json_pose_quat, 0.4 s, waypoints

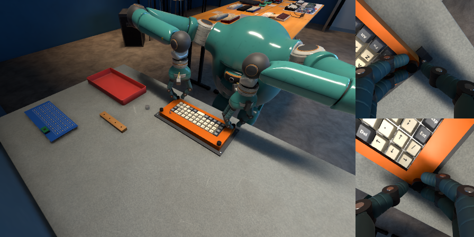R 404 -134 46, 0 -1 -100, 63 -78 1, 16, tips 0 -17 145, 12 16 147, -12 16 147. L 400 139 44, 0 0 -100, -71 71 0, 15, tips 0 17 146, 12 -16 147, -12 -16 146. Base. Camera 887 257 501, -56 -46 -69, -64 76 1
{"right": {"position": [0.404, -0.134, 0.046], "rotation": [0.004, 0.943, 0.333, -0.002], "gripper": 0.016, "thumb": [0.000, -0.017, 0.145], "index": [0.012, 0.016, 0.147], "middle": [-0.012, 0.016, 0.147]}, "left": {"position": [0.400, 0.139, 0.044], "rotation": [0.000, 0.383, -0.924, 0.000], "gripper": 0.015, "thumb": [0.000, 0.017, 0.146], "index": [0.012, -0.016, 0.147], "middle": [-0.012, -0.016, 0.146]}, "base": [0.000, 0.000, 0.000]}

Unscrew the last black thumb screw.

{"right": {"rotation": [0.004, 0.942, 0.334, -0.002], "gripper": 0.007, "thumb": [0.000, -0.013, 0.146], "index": [0.012, 0.011, 0.147], "middle": [-0.012, 0.011, 0.147]}, "left": {"position": [0.400, 0.139, 0.045], "rotation": [0.000, 0.385, -0.923, -0.001], "gripper": 0.006, "thumb": [0.000, 0.012, 0.146], "index": [0.012, -0.011, 0.147], "middle": [-0.012, -0.013, 0.146]}}
